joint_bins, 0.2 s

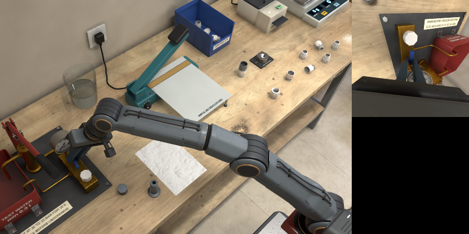R joints -37 43 41 6 66 49, 791 544 980, 34 37 -86, 15 88 44, 16. Torso joints 376. Camera 128 759 2042, 42 -44 -79, -68 -73 4

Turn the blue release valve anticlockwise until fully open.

128 126 130 125 128 158 0 128
